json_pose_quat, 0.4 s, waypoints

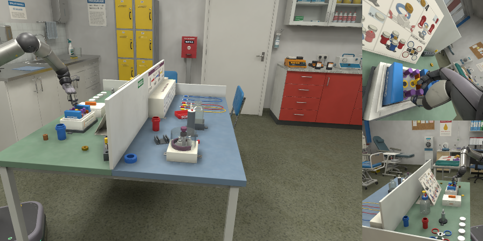R 485 -38 133, 0 -2 -100, 26 -96 2, 25, tips 13 21 104, 20 58 105, 5 58 105, -8 34 55. Base. Camera 471 -1561 560, 39 85 -34, 91 -40 3
{"arm": {"position": [0.485, -0.038, 0.133], "rotation": [0.009, 0.991, 0.134, 0.000], "gripper": 0.025, "thumb": [0.013, 0.021, 0.104], "index": [0.020, 0.058, 0.105], "middle": [0.005, 0.058, 0.105], "ring": [-0.008, 0.034, 0.055]}, "base": [0.000, 0.000, 0.000]}

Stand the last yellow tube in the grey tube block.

{"arm": {"position": [0.488, -0.050, 0.143], "gripper": 0.029, "thumb": [0.013, 0.019, 0.105], "index": [0.020, 0.060, 0.105], "middle": [0.005, 0.060, 0.105], "ring": [-0.008, 0.034, 0.056]}}
